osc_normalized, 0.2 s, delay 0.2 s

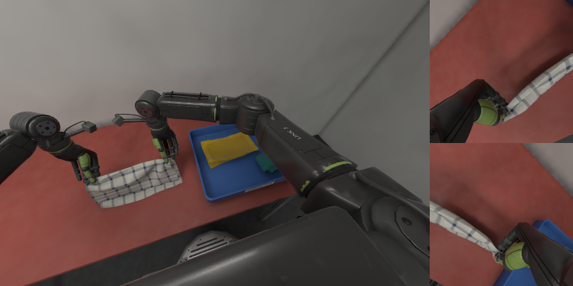R 440 69 127, -65 0 -76, 76 1 -65, 0, tips 13 37 124, 19 50 125, 5 52 127, -12 47 121, -28 49 109. L 434 316 128, -65 -1 -76, -76 -2 65, 0, tips 16 -39 125, 22 -52 126, 3 -48 126, -12 -47 122, -27 -49 109. Base. Camera 97 -20 608, 59 -19 -78, -30 -96 0

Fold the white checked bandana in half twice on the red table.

[0.041, 0.001, 0.001, 0.000, 0.000, 0.000, 1.00, 0.000, 0.000, 0.000, 0.000, 0.000, 0.000, 0.000, 0.000, 0.000, 0.000, 0.000, 0.000, 0.000, 0.000, 0.000, 0.038, 0.002, -0.001, 0.000, 0.000, 0.000, 1.00, 0.000, 0.000, 0.000, 0.000, 0.000, 0.000, 0.000, 0.000, 0.000, 0.000, 0.000, 0.000, 0.000, 0.000, 0.000, 0.000, 0.000, 0.000]
